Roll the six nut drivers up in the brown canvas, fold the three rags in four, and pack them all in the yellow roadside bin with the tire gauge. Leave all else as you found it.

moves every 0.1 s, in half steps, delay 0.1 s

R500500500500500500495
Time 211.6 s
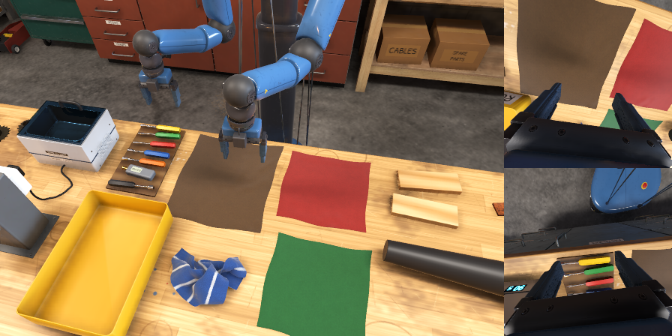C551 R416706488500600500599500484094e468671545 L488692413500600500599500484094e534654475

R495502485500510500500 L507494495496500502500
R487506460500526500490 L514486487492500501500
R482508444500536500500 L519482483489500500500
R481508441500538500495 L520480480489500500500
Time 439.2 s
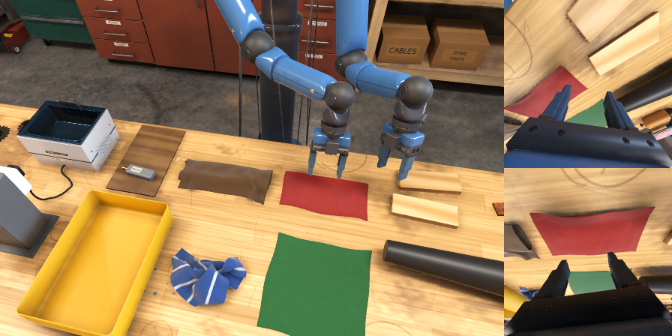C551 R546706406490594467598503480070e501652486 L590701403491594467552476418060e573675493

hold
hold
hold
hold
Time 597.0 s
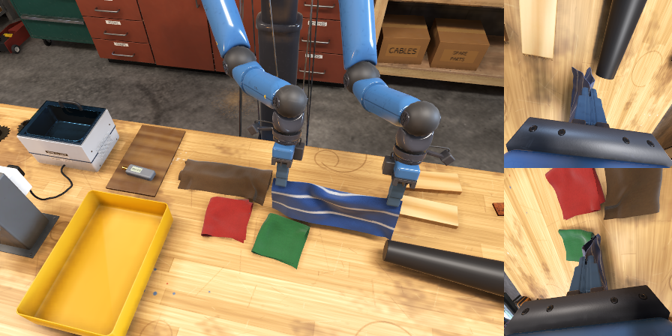C551 R513694390492595470524531592003e486660478 L581694373492595470477469408002e574667464

hold
R501510506498500501500 L501510506
R503520512 L501520513
R504526514496500500500 L504524514497500499500
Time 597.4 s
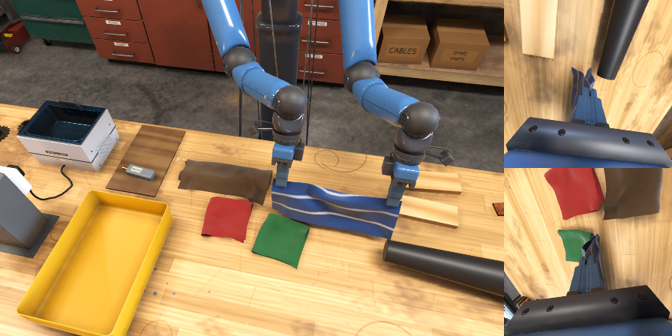C551 R513696391492595469524532592003e485661479 L581696374492595470477469408002e574668465

R505524515 L505524515496500500500
R506520528496500502500 L506522528496500502500
R508518538496500502500 L508518538496500502500
R510518542496500502500 L510516544496500500500
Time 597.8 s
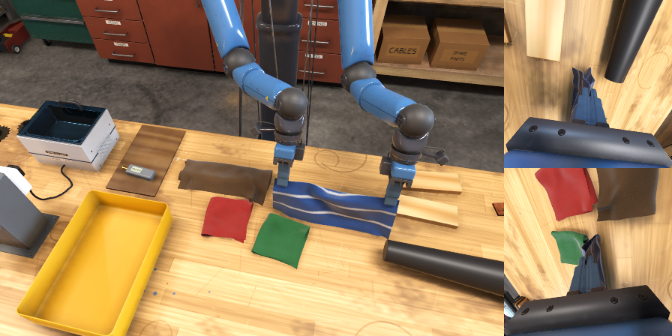C551 R515701397491594467524535591003e485666485 L583701379492594468477467409002e574673472

R510516542496500502500 L510516544496500500500
R508518538496500500500 L510518537495500502500
R507520532496500500500 L507520532
R508520529495500502500 L507520530496500502500
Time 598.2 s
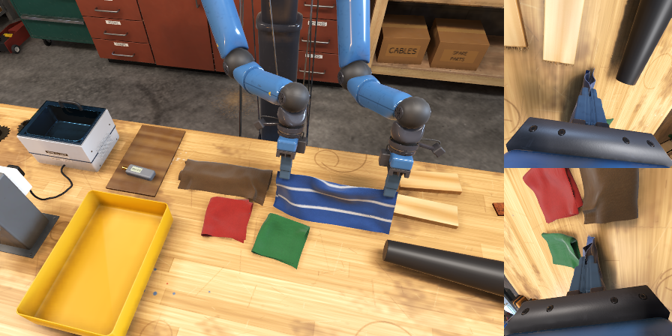C551 R517705405491593464523538590003e484672493 L585705388491593464477463410002e574678482

R508518529495500502500 L508518527496500500500
R507518530496500502500 L507518530496500500500
R507518530496500500500 L507518530495500502500
R507520530496500500500 L506520528495500502500
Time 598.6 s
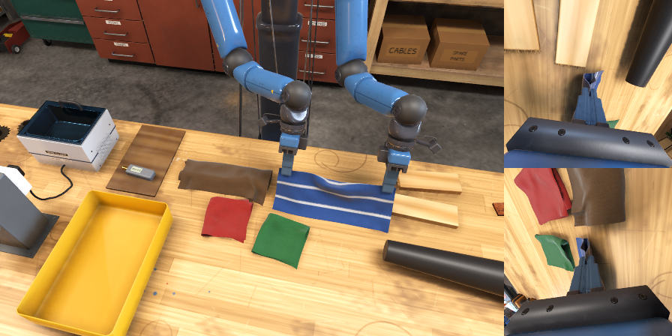C551 R519709411490591460523541588003e482675500 L587709394490592461478460411002e573681490

R506522528495500502500 L506522528496500500500
R508524527495500502500 L508522527496500500500
R507522525 L508524527496500502500
R507522525496500500500 L508522527495500502500
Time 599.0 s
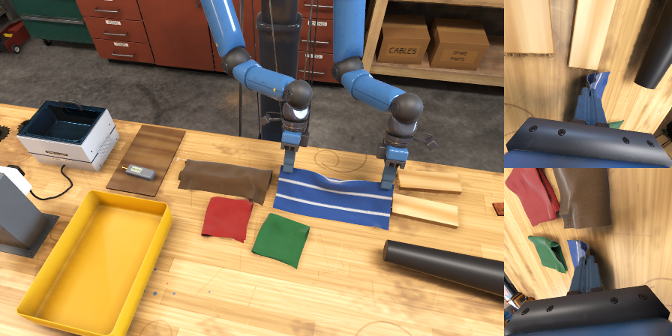C551 R520714417489590457523544587003e481678506 L588714400489590458478457412002e572683498

R506524528496500500500 L506522528
R507526530496500502500 L507526530496500500500
R507528530496500502500 L507530530
R507530530 L507532530498500501500
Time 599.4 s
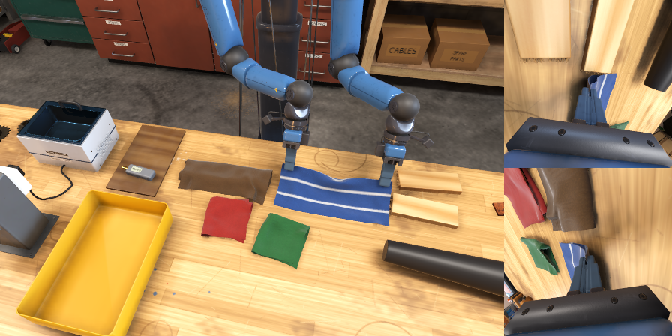C551 R522720424488588455522547585003e479680511 L590720406489589456478454414002e570685506

R507532530 L507532530498500501500
R507534532 L507532532
R508534534 L508532534
R509522531 L507522530
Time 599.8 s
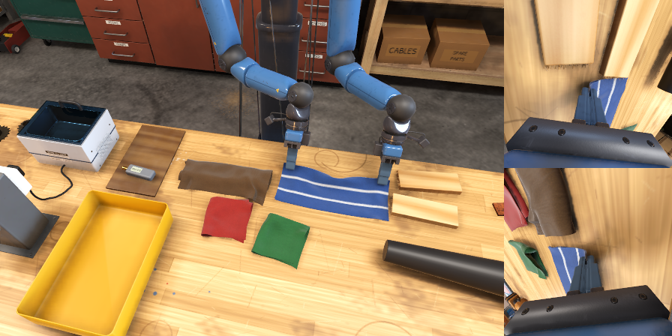C551 R523728431488588454522547585003e477682516 L592727413489589455478454414002e568686513

R507508525502500499516 L507510525504500498516
R502498514505500498500 L504498514506500499500
R500494504508500499500 L500494504508500499500
R500494500506500499500 L500494500
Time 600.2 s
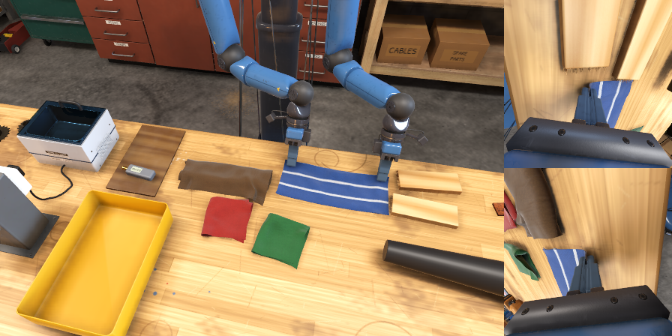C551 R524728434489590457523544587008e476682517 L592728417489590458478457412004e568686514

hold
R500500500
hold
hold
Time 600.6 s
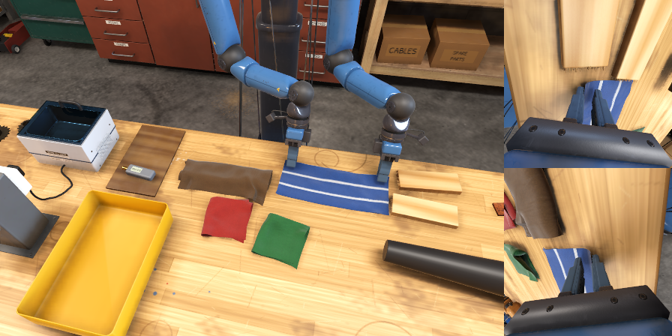C551 R524728434489590458523543587019e477682517 L593728417490591459478458412018e568686514

R501498502 L501500502502500499500
R504498514505500498500 L503498512508500499500
R507498525514498496500 L506498524512500497500
R507498530516498497500 L507496532514500496500
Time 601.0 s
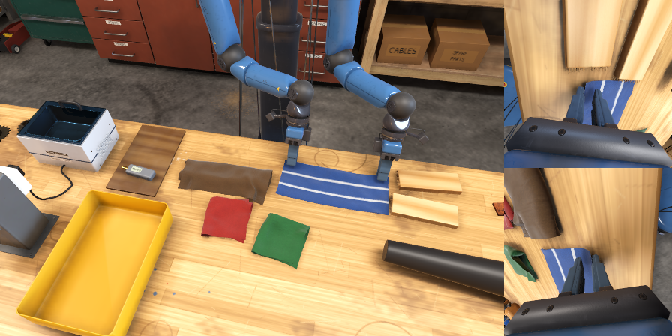C551 R525728437491592463523538589019e476682517 L593727419491593463477462410018e568686514

R506494528516500497506 L507494530515500495506
R504478518512502497500 L503478516514500496500
R501462502507502497512 L501462502510500498512
R498454495508500499500 L500454496506500499500
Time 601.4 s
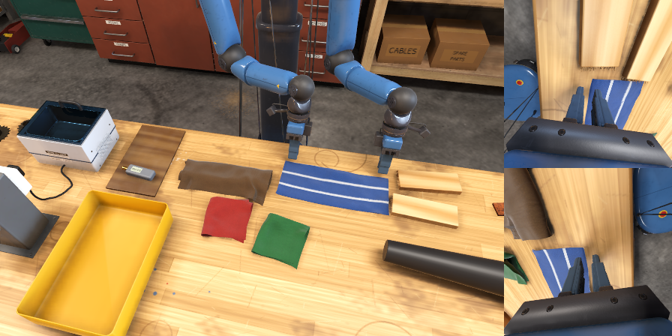C551 R526723441493595471524530592019e477682516 L594723423494596472476472407018e569686511

R498456495506500499500 L498458495506500499500
R499474498504500498500 L498474496
R500492500
hold
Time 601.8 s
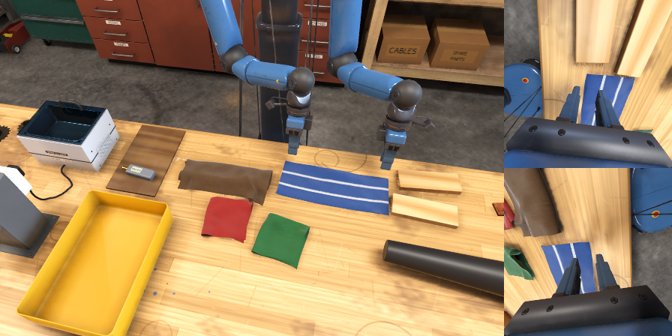C551 R526717440494596474524526593031e479681513 L594717422494597475476474406030e570685508

hold
hold
hold
R472490491497512497500
R442478482495526493504 L498498501500498500503
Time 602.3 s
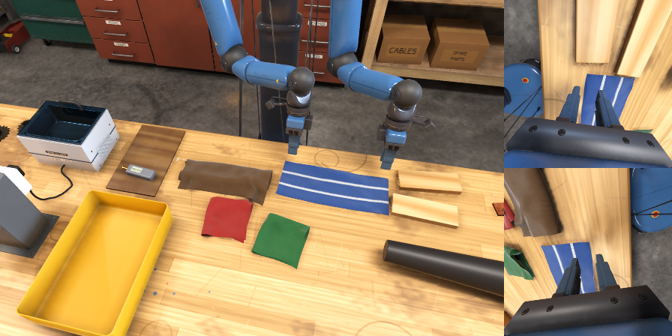C551 R525717440494596474525527593031e478681514 L594717422494597475476474406030e570685508

R430474480494532492500 L484498498500486504500
R430474480492530492506 L471498493502472510507
R430476480492530492500 L467500490503464512500
R432476480494530492500 L467500490500464511505
